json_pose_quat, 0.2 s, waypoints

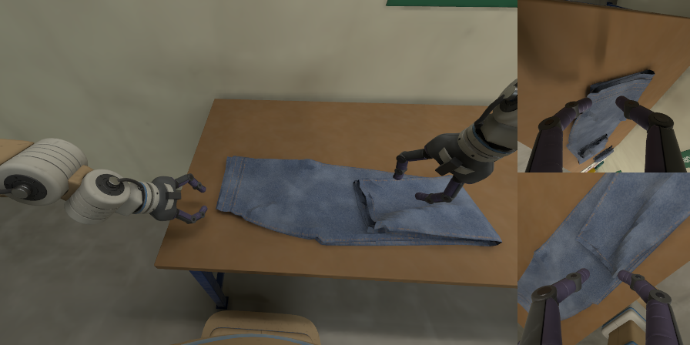R 399 -305 961, 25 5 -97, -74 -63 -22, 39, tips 0 -28 146, 0 28 147. L 398 168 868, 51 -42 -75, 86 18 49, 33, tips 0 25 146, 0 -24 147. Base. Head 3 49. Camera 103 4 1318, 66 4 -75, 6 -100 0
{"right": {"position": [0.399, -0.305, 0.961], "rotation": [0.075, -0.898, 0.421, -0.103], "gripper": 0.039, "thumb": [0.000, -0.028, 0.146], "index": [0.000, 0.028, 0.147]}, "left": {"position": [0.398, 0.168, 0.868], "rotation": [0.351, 0.641, 0.682, 0.026], "gripper": 0.033, "thumb": [0.000, 0.025, 0.146], "index": [0.000, -0.024, 0.147]}, "base": [0.000, 0.000, 0.000], "head": [0.058, 0.848]}

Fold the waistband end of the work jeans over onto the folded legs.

{"left": {"position": [0.398, 0.167, 0.870], "rotation": [0.346, 0.584, 0.734, 0.018], "gripper": 0.036, "thumb": [0.000, 0.026, 0.146], "index": [0.000, -0.026, 0.147]}}
